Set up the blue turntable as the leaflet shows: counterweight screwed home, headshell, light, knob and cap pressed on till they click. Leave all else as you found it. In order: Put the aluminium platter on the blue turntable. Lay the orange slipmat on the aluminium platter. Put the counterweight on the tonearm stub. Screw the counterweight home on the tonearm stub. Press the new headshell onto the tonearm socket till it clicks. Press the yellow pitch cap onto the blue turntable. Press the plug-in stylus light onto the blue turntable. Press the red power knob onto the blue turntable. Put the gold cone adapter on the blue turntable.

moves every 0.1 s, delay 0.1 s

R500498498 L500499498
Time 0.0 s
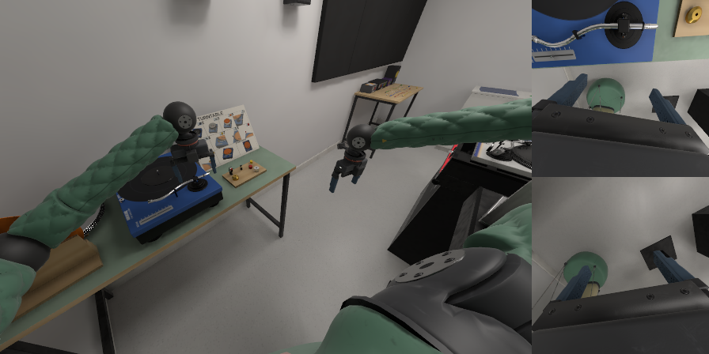C539 R580626382500600500590500544110e672522310 L439606375500600500590500544110e356601294 E474539

R500497498 L500497499
R500494499e500506505 L500494499e503496503
R500490499e500501506 L499490499e503492502
R500486498e501497506 L499486498e503488502
R499482498e501494506 L500483498e503484502
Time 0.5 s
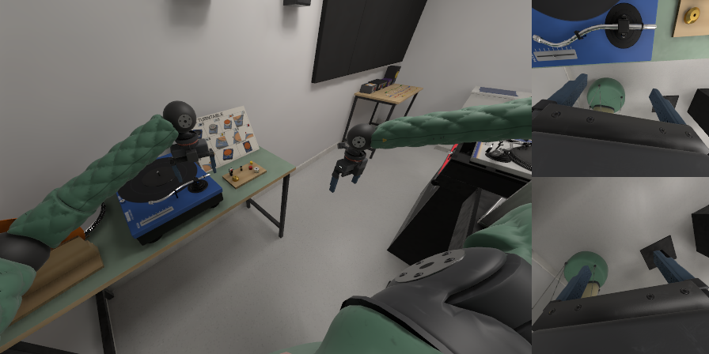C539 R580625382500600500590500544110e672522309 L439606375500600500590500544110e356602294 E474539

R499479499e500491506 L500480498e503481502
R500475499e500487505 L499475499e503478503
R500473498e500486503 L499472499e503477504
R500475498e500488504 L500475499e503478504
R500477499e501490505 L500478498e503480503
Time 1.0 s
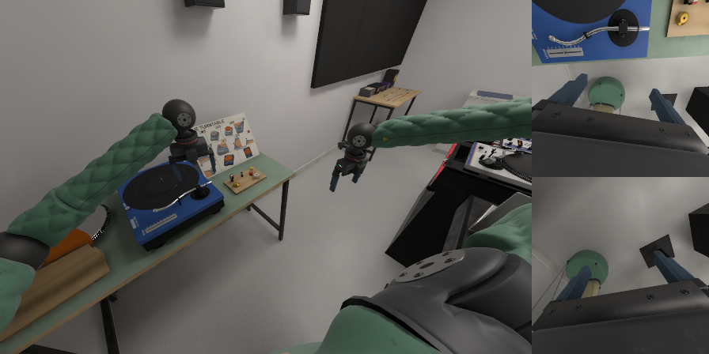C539 R580624382500600500590500544110e672521309 L439604375500600500590500544110e356601295 E474539

R500477499e501490506 L500478498e503480502
R500478498e501490506 L500478498e503480502
R500476498e500488506 L499477499e503479503
R499477499e500488506 L499477499e503479503
R499478499e500490506 L499478498e503480503
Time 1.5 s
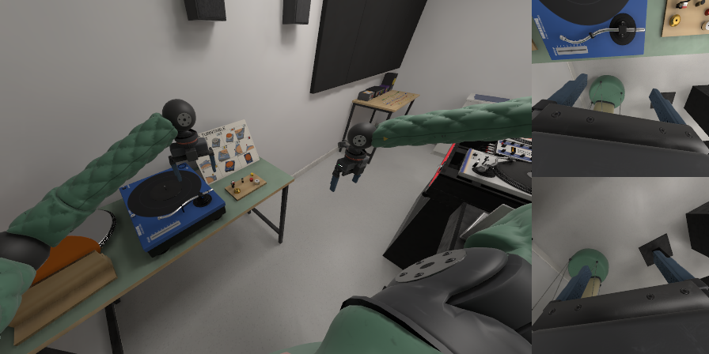C539 R580624382500600500590500544110e672521309 L439604375500600500590500544110e356601294 E474539

R500479498e501491505 L500479498e503481503
R500479498e501491505 L500479498e503481503
R500480498e501492506 L500480498e503482502
R500478499e500490506 L499479499e503480502
R500477499e500489506 L499478499e503479503
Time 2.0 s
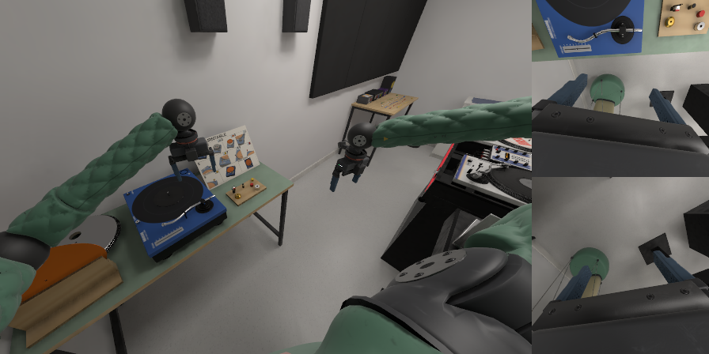C539 R580624382500600500590500544110e672522309 L439604375500600500590500544110e356602294 E474539

R499479498e500491506 L499479498e503480503
R499481498e501493506 L500481498e503482503
R500480498e501492506 L500480498e504482503
R500478498e501491506 L500479498e504481503
R500477498e500490506 L500478498e503479503
